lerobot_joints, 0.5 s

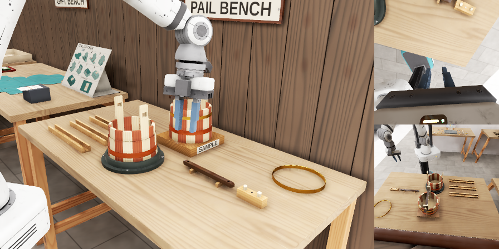R joints 54 20 103 -8 64 140, 315 -401 266, -17 3 -98, -18 -98 0, 28. Torso joints 506. Base. Camera -414 -577 547, 91 22 -35, 24 -97 1
{"j1.pos": 54.2, "j2.pos": 20.3, "j3.pos": 103.3, "j4.pos": -7.9, "j5.pos": 63.8, "j6.pos": 140.2, "grip.pos": 25, "t1.pos": 506.4, "forward.pos": 0.0, "left.pos": 0.0, "turn_left.pos": 0.0}

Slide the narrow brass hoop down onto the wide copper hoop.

{"j1.pos": 54.4, "j2.pos": 20.2, "j3.pos": 103.4, "j4.pos": -7.9, "j5.pos": 63.8, "j6.pos": 140.2, "grip.pos": 25, "t1.pos": 506.3, "forward.pos": 62.0, "left.pos": -3.4, "turn_left.pos": -11.2}
